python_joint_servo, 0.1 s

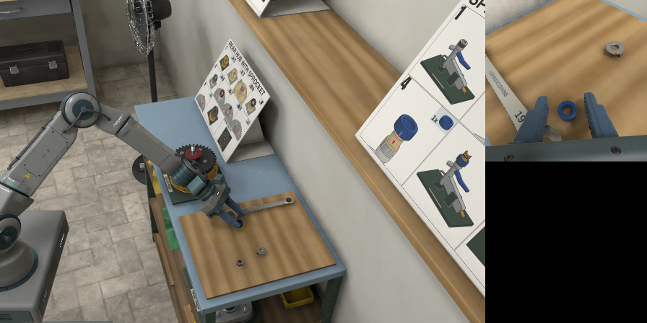R joints -57 56 -43 96 -61 10 -62, 708 188 868, 74 -27 -61, -34 -94 0, 41. Torso joints 482. Base. Camera 639 -905 2067, 5 75 -66, 100 -3 4
arm.servo_j([-0.989, 0.985, -0.753, 1.682, -1.068, 0.166, -1.079])
arm.gripper.move(0.041)
torso.move(0.482)
base.move(0.000, 0.000, 0.000)

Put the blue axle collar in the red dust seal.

arm.servo_j([-1.002, 1.013, -0.773, 1.681, -1.068, 0.145, -1.053])
